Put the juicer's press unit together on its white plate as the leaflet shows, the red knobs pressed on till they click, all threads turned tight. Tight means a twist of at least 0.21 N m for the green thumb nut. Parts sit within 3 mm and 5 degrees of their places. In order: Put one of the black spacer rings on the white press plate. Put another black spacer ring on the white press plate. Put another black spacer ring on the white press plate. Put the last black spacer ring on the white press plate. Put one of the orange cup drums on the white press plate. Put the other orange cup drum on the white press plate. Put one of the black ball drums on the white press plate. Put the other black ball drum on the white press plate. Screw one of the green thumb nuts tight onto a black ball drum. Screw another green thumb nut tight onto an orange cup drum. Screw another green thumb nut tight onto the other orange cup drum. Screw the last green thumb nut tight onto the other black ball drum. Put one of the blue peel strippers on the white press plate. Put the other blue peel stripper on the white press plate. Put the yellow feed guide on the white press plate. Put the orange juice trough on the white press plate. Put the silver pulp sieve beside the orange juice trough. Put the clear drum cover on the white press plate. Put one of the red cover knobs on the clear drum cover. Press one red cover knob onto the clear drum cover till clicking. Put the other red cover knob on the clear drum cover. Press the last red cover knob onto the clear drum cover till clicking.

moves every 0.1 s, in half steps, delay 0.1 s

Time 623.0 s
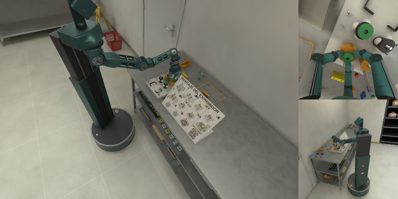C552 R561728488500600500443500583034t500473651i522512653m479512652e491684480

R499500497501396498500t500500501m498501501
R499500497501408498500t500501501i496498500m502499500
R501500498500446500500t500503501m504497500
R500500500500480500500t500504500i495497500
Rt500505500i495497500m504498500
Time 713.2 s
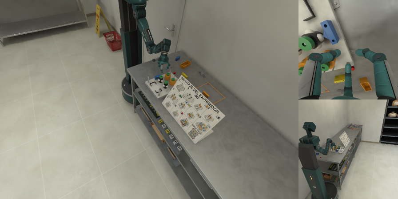C552 R541728523507600502529497596046t500469652i528516653m473515653e513712579

R554508583498464489500
R553508582498466489500
R551508581498466489500
R549508580495466489500
R550506578495466489500
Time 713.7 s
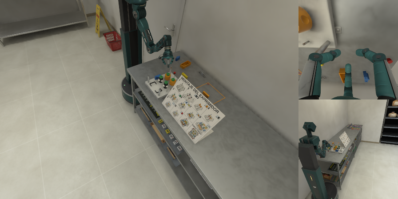C552 R556730545516599502496499600046t500469652i528516653m473515653e513720593

R549506577495466489500
R549506577495464489500
R549508577494464488500
R549508577492466490500
R547506576491466489500
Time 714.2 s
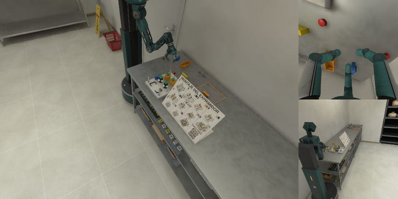C552 R569732566525597502465507594046t500469652i528516653m473515653e511725605

R548506574491466489500
R548508574491468489500
R547508573492470490500
R543506568492472490500
R534506553494476491500
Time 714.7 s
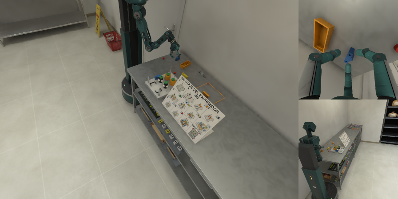C552 R582734586532595502441518579046t500469652i528516653m473515653e509728615

R523506537495482494500
R511502520
hold
hold
R501500498
R500504500
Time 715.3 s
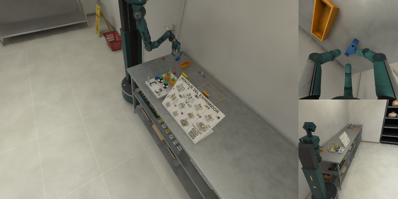C552 R586735592536593503434523571046t500469652i528516653m473515653e507729618

R500518500
R497534501t500502500i497498500m503498500
R497540501t500501500i497498499m502499499
R498538499t500505499i493496498m507496498
R500528500t500503500i498499500m502499500
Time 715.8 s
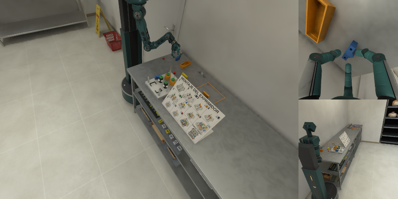C552 R586740593535593503434523571042t500470652i526515653m475514652e503730619

R500516500t500502499i496498499m503498499
R500508500t500500501i500500501m499500501
R500502500t500503501i497498501m503498501
hold
Rt500505500i496498500m504498500
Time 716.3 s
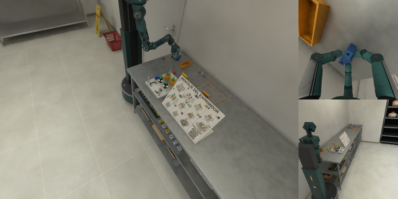C552 R586745592536593503434523571035t500473652i522513652m478513652e501731620

Rt500502499i498499499m502499499
Rt500505498i493496497m506497497
Rt500506498i492495497m507496497
hold
hold
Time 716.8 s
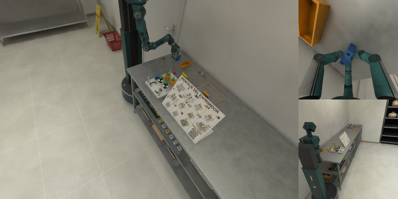C552 R586745592536593503434523571024t500478652i517510651m483510651e501731620

R500496500501500498500
R504478501505502496500
R511460498513510492500
R531454494532528478500
R550456488554546464500
